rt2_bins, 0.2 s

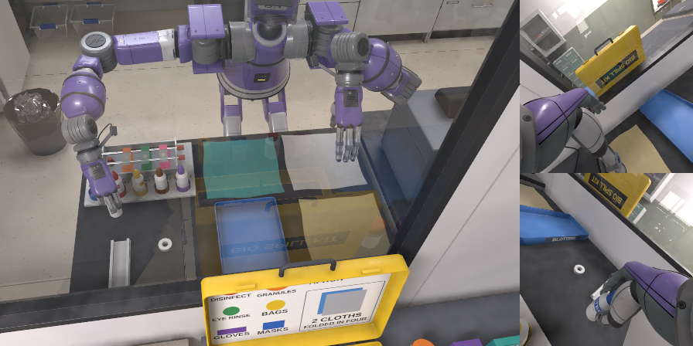R 482 -492 117, 3 1 -100, 94 34 3, 28, tips 15 23 125, 24 66 125, 6 67 125, -10 43 56. L 549 95 366, 1 0 -100, -100 9 -1, 96, tips 15 12 123, 21 -106 124, 4 -106 125, -13 -107 122. Base. Camera 1295 -255 1169, -63 14 -76, 16 99 5

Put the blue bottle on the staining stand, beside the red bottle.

0 120 111 128 129 128 123 220 128 128 128 128 128 128 128 128 128 128 128 128 128 128 128 128 128 128 0 128 128 128 128 128 128 128 128 128 128 128 128 128 128 128
